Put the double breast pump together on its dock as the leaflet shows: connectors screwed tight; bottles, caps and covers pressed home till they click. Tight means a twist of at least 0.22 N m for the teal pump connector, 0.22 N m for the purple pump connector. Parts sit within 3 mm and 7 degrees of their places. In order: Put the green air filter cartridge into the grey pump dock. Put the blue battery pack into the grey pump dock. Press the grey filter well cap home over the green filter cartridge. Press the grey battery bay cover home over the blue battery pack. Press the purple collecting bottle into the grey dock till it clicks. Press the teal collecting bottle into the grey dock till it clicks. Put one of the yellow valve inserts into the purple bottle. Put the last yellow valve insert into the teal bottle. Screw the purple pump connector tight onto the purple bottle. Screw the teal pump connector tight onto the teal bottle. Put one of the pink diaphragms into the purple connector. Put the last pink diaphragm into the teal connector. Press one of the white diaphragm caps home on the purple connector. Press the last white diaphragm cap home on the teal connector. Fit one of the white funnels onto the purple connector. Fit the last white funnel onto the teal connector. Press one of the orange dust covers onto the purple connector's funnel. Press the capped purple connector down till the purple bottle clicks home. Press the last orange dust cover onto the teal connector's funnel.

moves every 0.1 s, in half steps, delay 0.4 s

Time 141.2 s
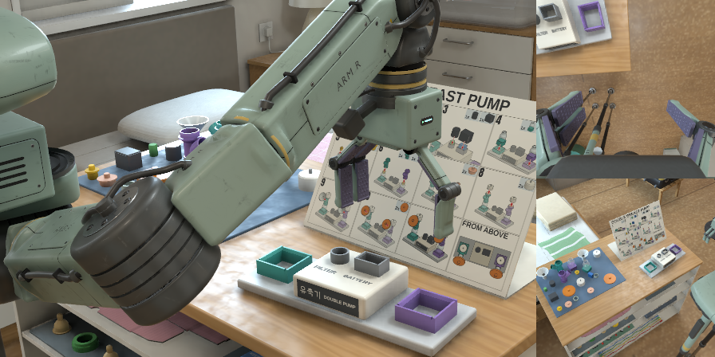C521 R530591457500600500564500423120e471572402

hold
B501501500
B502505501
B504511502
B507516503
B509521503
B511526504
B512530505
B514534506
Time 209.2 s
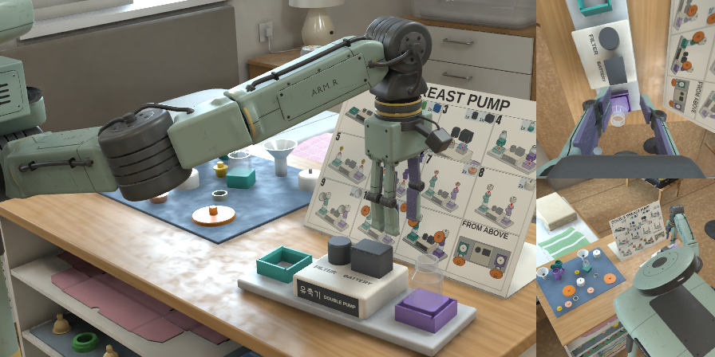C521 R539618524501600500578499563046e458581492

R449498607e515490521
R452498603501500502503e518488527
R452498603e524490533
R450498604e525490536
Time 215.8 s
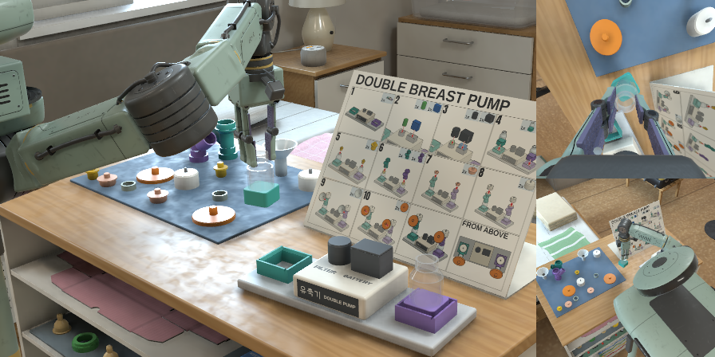C521 R491616589500600501589500545030e465572506

R521498397500512500500e444508448
R519504405500512500500e440488457
R514516427e450486469
R509522452497502499500
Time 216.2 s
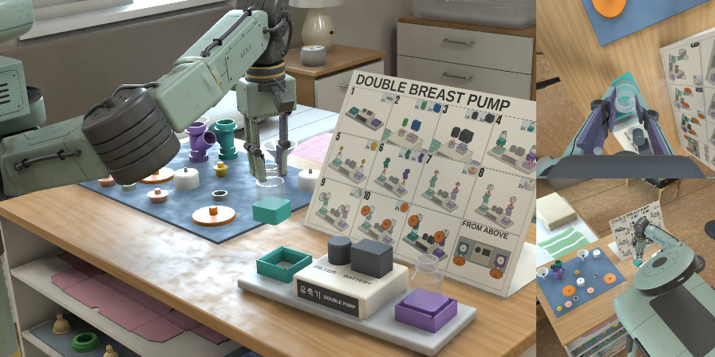C521 R495615566499600501593500538030e454575491

R504518478
R502508495
hold
hold
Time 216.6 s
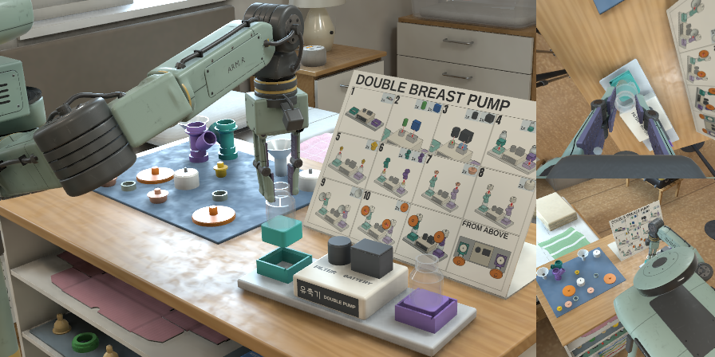C521 R499617548499600501595501532030e442574481

hold
hold
hold
R499510498
R497522499501502502500
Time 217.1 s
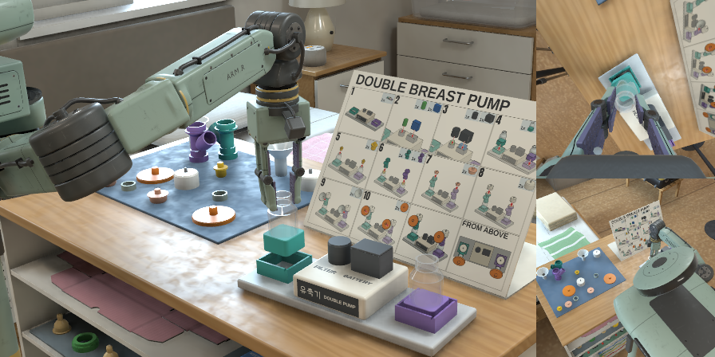C521 R499618547500600500595500532030e441576480

R498524501
R500520500
R502520499
R500524500
R500526500e498508496
R500520500
